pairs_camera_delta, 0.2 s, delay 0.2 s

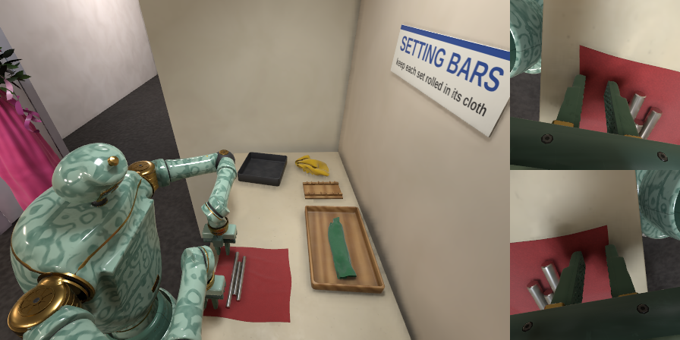R -138 409 772, 5 82 57, -99 -1 11, 25. L -117 298 927, 5 82 57, 100 1 -9, 23. Base. Camera 786, -5 -82 -57

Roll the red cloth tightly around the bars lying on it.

R: position x=+0 y=+3 z=+2 | L: position x=+0 y=+4 z=+2
